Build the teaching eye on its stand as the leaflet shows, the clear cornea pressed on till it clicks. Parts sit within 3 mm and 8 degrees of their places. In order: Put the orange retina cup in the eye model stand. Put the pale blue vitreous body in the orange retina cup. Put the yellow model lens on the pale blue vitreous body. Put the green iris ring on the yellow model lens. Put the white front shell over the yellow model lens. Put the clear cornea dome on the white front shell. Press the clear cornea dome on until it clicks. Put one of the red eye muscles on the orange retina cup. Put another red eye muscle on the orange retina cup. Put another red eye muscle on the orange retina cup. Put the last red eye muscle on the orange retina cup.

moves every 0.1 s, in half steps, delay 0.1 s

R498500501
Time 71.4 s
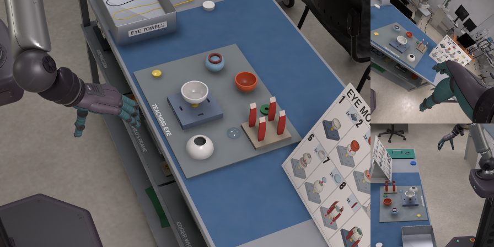C548 R458735464500600500592500539096t515488623i521606624m504606625r487607622l472604602e416642524

hold
Ri501500500r500489501l500498501
Ri502500500m501500500r500458494l502476507
Ri502500500m502500500r502437467l506446496
R497498499m502500500r503449447l507439468
Rr502476456l505461455
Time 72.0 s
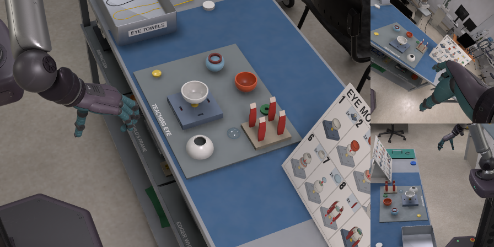C548 R458735464500600500592500539096t515488623i523605624m505606625r488563614l474577609e416642524

Rr501496479l501489465
Rl500501483
Rr500500498
Rr500501496l501500497 B505500500
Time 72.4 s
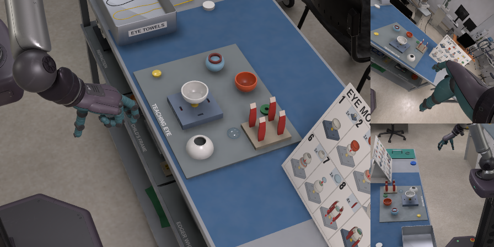C548 R458735464500600500592500539096t515488623i523606624m506606625r490539570l478539563e416642524

B518500500
Rr500500498 B533499500
Rr500500499 B540499500
B537499500
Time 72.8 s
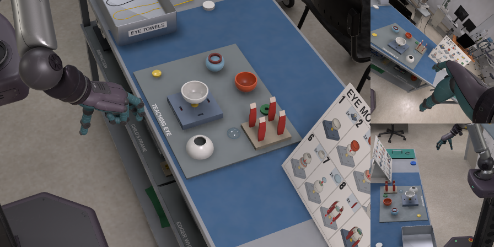C548 R463735466500600500592500539096t515488623i523606624m506606625r490540567l479539560e422642527

B523500500
hold
hold
hold
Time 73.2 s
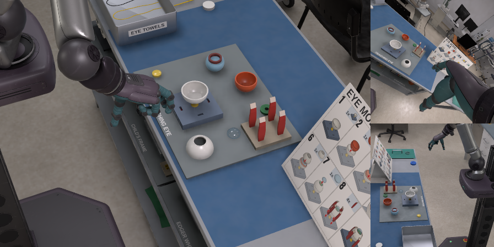C548 R476736471499600500592501539096t515488623i523606624m506606625r490540566l479539560e432642531

hold
hold
hold
hold
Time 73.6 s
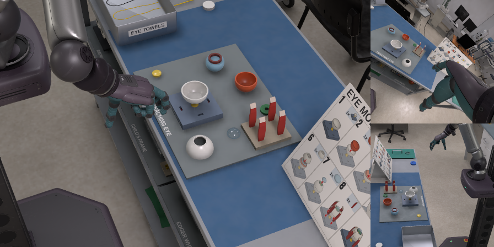C548 R474735470500600500592500539096t515488623i523606624m506606625r490540566l479539560e432642531

hold
hold
R498506501e500506500
R498520501e500520500
R498536501e500538500
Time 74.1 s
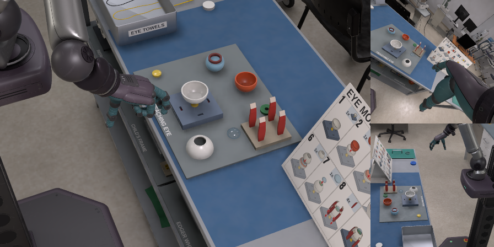C548 R474735470500600500592500539096t515488623i523606624m506606625r490540566l479539560e432642531

R498552501e502550499
R498562501e505556498
R498562501e507556497
R497554499e504552498
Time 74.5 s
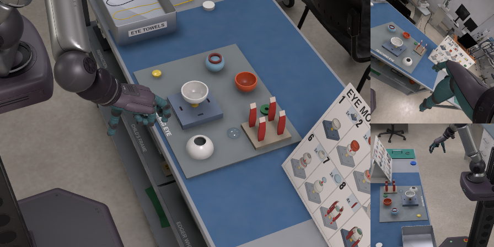C548 R474743471500600500592500539096t515488623i523606624m506606625r490540566l479539560e432649531

R497548499e500550500
R497550499e500550500
R498548501e498550501
R500550500e500552500
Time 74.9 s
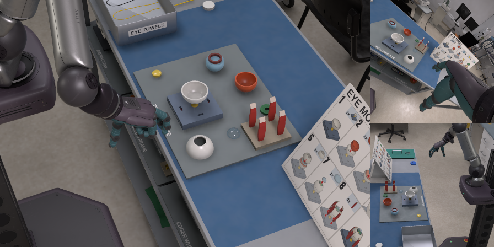C548 R474753471500600500592500539096t515488623i523606624m506606625r490540566l479539560e433658531

R500550500e498552501
R498546501e496552502
R498536501e493546503
hold
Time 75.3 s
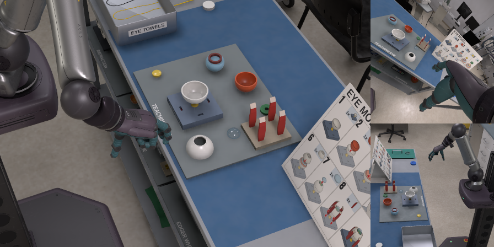C548 R474762471500600500592500539096t515488623i523606624m506606625r490540566l479539560e433667531

hold
hold
hold
hold
R504502498499500498500
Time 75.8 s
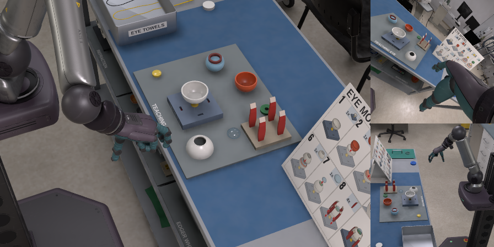C548 R474764471500600500592500539096t515488623i523606624m506606625r490540566l479539560e432670531

R518502496496500495500
R541500493491500489500
R568500491484502483500
R594498489479504477500e506504508
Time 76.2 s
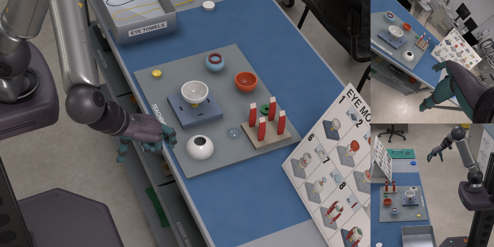C548 R478764470504600497592498539096t515488623i523606624m506606625r490540566l479539560e433671531

R616494490474506472500e506504508
R633490493472508467500e507506510
R646486498471514465500e511508515
R654484506471520465500e514508516
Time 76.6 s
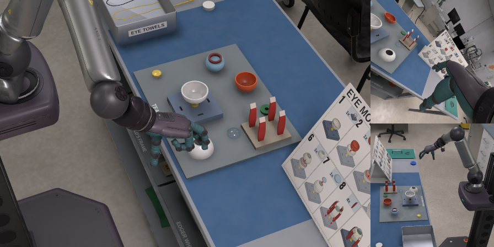C548 R499763467519597482592489537096t515488623i523606624m506606625r490540566l479539560e434672532

R652484517474526466500e514508518
R645488530477530469500e515510519
R631498542484536474500e516512521
R611510558493540484500e517514523
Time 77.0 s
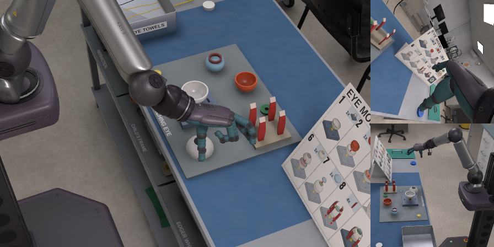C548 R526761470533588465594476526096t515488623i523606624m506606625r490540566l479539560e437673535

R591524577501538493500e518512520
R586536615504524500500e517512514
R583544658508508508500e519514509
R577552691513494514500e522516505
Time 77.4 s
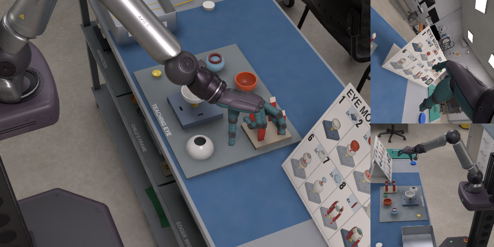C548 R543765484529586459596472508096t515488623i523606624m506606625r490540566l479539560e439675538

R558554713518486520500e521516504
R536550723524480524500e521516502
R515544725526476528500e519514498
R496534723528472529500e518514496
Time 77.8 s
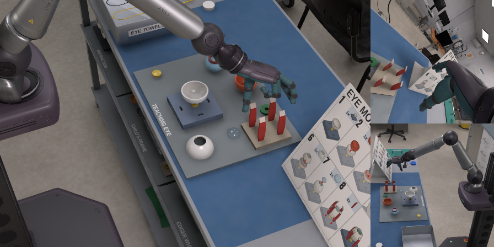C548 R552775520521593470598482513096t515488623i523606624m506606625r490540566l479539560e443678539

R483524711530470528500e515512495
R472512692529470526500e514512496
R468502668528470523500e513510494
R468496639524474520500e511508495
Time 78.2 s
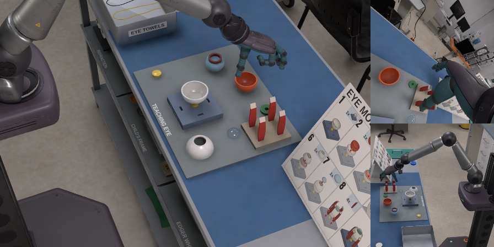C548 R549779556508599488596496527096t515488623i523606624m506606625r490540566l479539560e446680539

R471492607520480515500e509508496
R479492571513486510500e507506497
R486496537509492505500e505504496
hold
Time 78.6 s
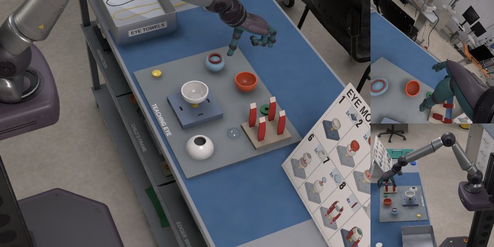C548 R544778575500600499592500538096t515488623i523606624m506606625r490540566l479539560e447681539

hold
R500498500
hold
hold
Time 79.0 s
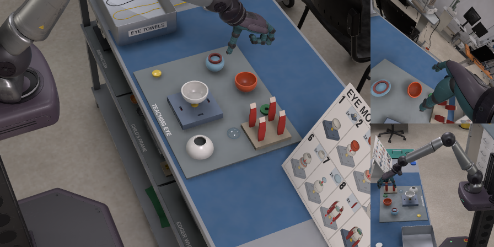C548 R544778576500600500592500539096t515488623i523606624m506606625r490540566l479539560e447681538

hold
hold
R497498497
hold
R497496497
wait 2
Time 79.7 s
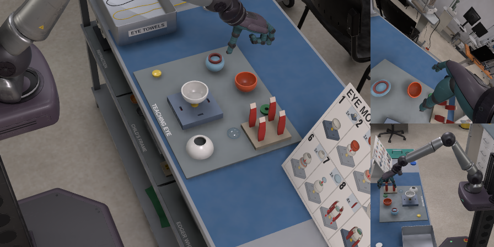C548 R544778576500600500592500539096t515488623i523606624m506606625r490540566l479539560e447681538

hold
R497512499t500506501i500492501m500493500
R497530499t500511501m500489500
R497558499t500508501i501493501m500495500
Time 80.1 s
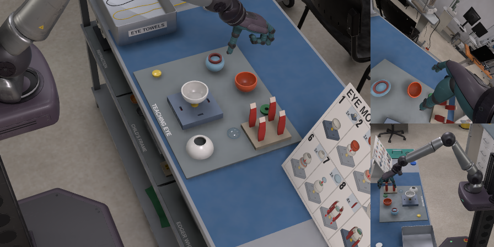C548 R544779575500600500592500539095t515491624i523601625m506602625r490540566l479539560e447681538

R499578498t500505500i501497500m500495500
R499590498t500508501i500495500m500496500l500500499
R499590498t500501500i500499500m500497500l500500499
R497576499l500501500
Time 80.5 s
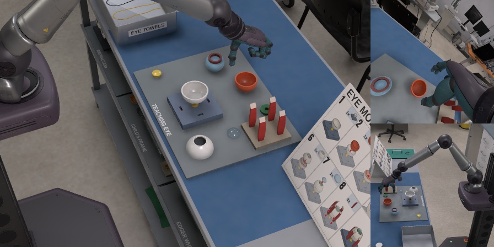C548 R544792575500600500592500539078t515501625i524594626m506595625r490540566l479539559e452686539

R497560499l500500501
R497536499
hold
hold
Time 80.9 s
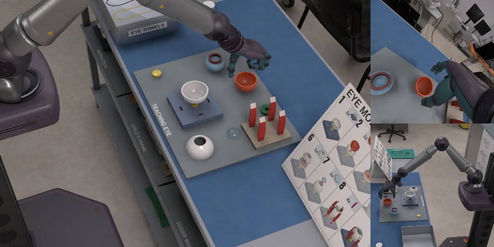C548 R544802575500600500592500539081t515499624i524596626m506595625r490540566l479539560e457691539

hold
R501512497
R502526499
R504538498
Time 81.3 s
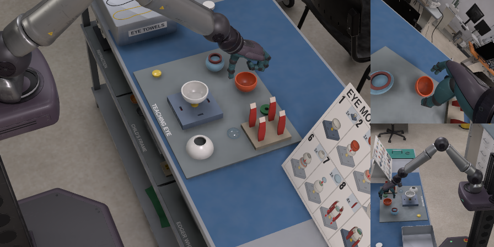C548 R544803575500600500592500539081t515499624i524596626m506595625r490540566l479539560e457692539

R502538499
R499532498
R497524499
R497514499
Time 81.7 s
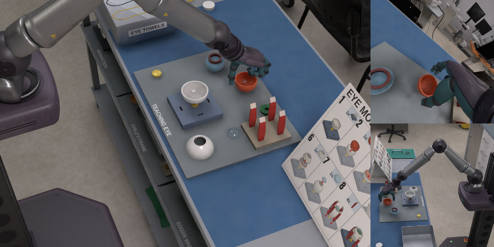C548 R545809575500600500592500539081t515499624i524596626m506595625r490540566l479539560e460696539

hold
hold
hold
Rt500505500i500496500m500495500
hold
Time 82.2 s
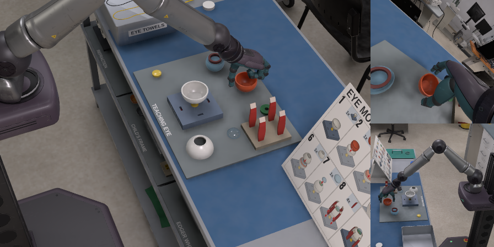C548 R545811575500600500592500539081t515499624i524596626m506595625r490540566l479539560e461697539

Rt500505500i500496500m500495500
Rt500505500i500496500m500495500
Rt500505500i500496500m500495500
Rt500505500i500496500m500495500
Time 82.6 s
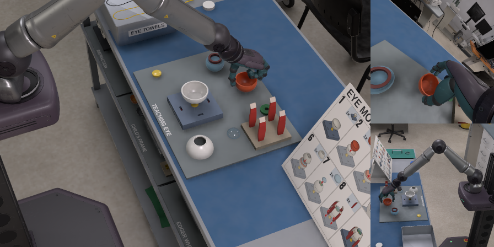C548 R545811575500600500592500539068t515505624i524590626m506588625r490540566l479539560e461697539

Rt500504500i500496500m500495500
Rt500504500i500496500m500495500
Rt500499500i500496500m501500500
Ri500495500
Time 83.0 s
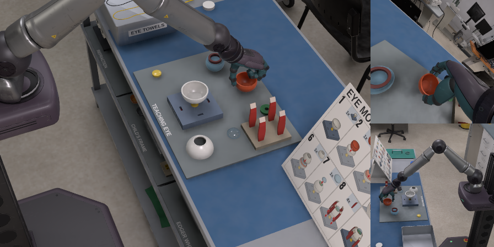C548 R545811575500600500592500539062t515508624i524585626m506584626r490540566l479539560e461697539

Rm500501500
Rt500504500i499500500m500498500l500500499
Rt500509500i500499500m500496499r500501499l500500498
Rt500514500i500497500m500494499r500500497l501500497
R499496498i500495500
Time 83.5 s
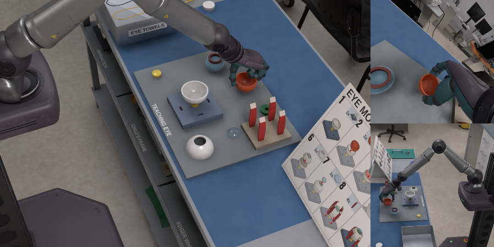C548 R545811575500600500592500539061t515507624i523584626m507584625r490540566l478539559e461697539

R499486498i499494499m500493499r500500497l501501497
R497470497r500500497
R489448494t501512499r500500497l501500498
R477430488r500500497l500500498
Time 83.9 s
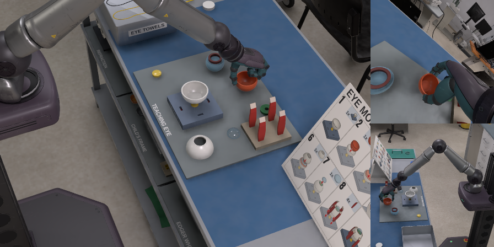C548 R545809575500600500592500539060t515509625i524583625m507584625r490540562l479540556e460696539

R458418475
R437416462498500501500r500501497l500500498
R417422452
R403432445i500494500l500501498
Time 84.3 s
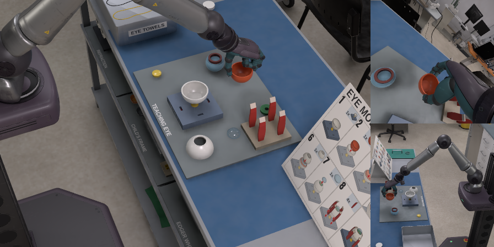C548 R539797572500600500592500539059t515509624i523583625m507584625r490540559l479540553e452686536

R397446441500500500500r499501498
R394456438
R394470438
R399484440r500502499l500501499
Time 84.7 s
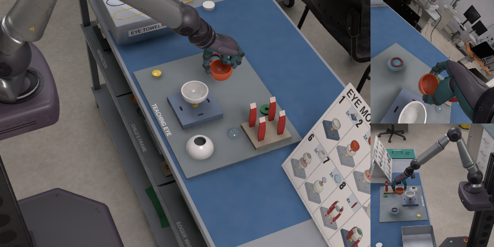C548 R522786562501600500592500539059t515509624i524583625m507584625r490541557l478541552e437674528

R420504453
R444520468
R471520484
hold
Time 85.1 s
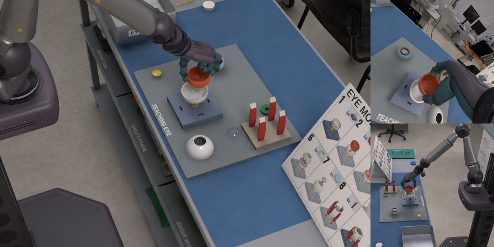C548 R508786554501600500592500539059t515509624i524583625m507584625r490543556l478542551e427669520

hold
hold
R497498499
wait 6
R497512499
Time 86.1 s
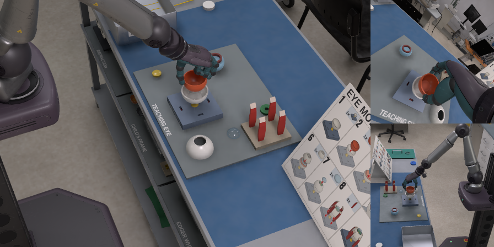C548 R506787553500600500592500539059t515509624i524583625m507584625r490543556l478542551e427669519

R497524499
R496532500
R497532499
R497530499
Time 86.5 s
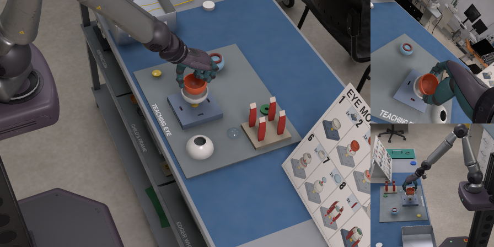C548 R506791553500600500592500539059t515509624i524583625m507584625r490543556l478542551e430671519

R497526499
R497520499
R497514499
hold
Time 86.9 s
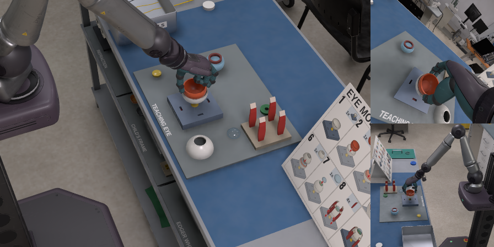C548 R506796553500600500592500539059t515509624i524583625m507584625r490543556l478542551e434673519

hold
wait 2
Rt500506500i500497500m500497500
Rt500501500i500499500m500499500
Rt500498500i500502500m500502500
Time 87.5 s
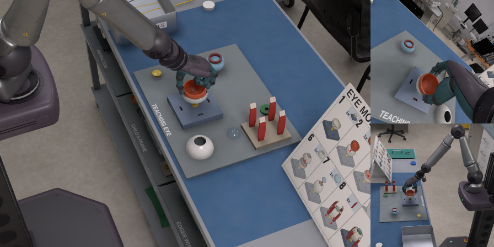C548 R506797553500600500592500539060t515509624i524583625m507584625r490543556l478542551e435673518

Rt500496500i500504500m500504500
Rt500494500i500509500m500508500r500499502l500499501
Ri500507500m500506500r500497503l501498505
Rt500498500i500504500r500498506l500499504
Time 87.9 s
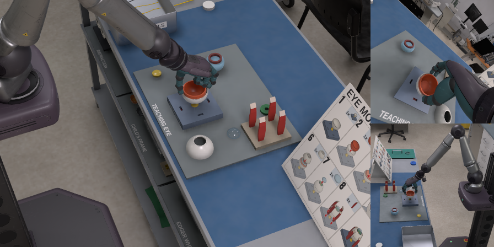C548 R506797553500600500592500539068t515504625i524588625m507588626r490543556l478541551e434673518

Rr500499504l501498504
R498492501l501499504
R498478501r500500502l501499504
R498464501r500500502
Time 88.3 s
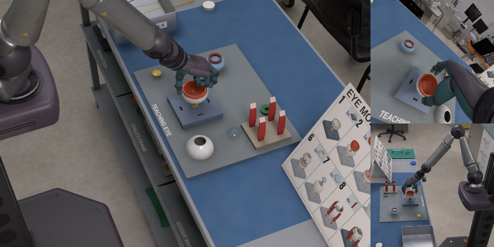C548 R506796553500600500592500539074t515502624i524592625m507592625r490541561l479539556e434673518

R499454498r500500502
R499460498r500500502l500500501
R499474498r500500502
Rr500500502
